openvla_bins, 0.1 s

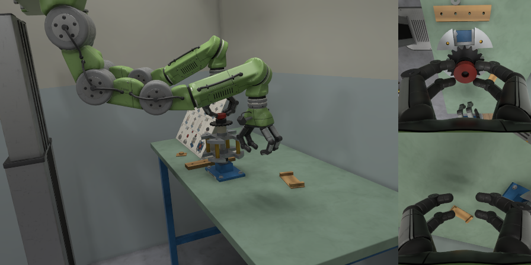R 193 64 1033, 9 96 26, -69 -13 71, 36, tips 18 -26 130, 18 26 130, -18 27 131, -18 -26 131. L 81 -62 1234, 8 96 26, 95 -15 28, 32, tips 18 24 131, 18 -24 131, -18 -24 131, -18 24 131. Base. Camera 485, -8 -97 -25

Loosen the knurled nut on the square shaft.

128 128 128 128 128 128 73 128 128 128 128 128 128 128 128 128 128 128 128 128 129 128 132 172 139 57 128 126 128 128 131 128 128 130 128 128 125 128 128 128 128
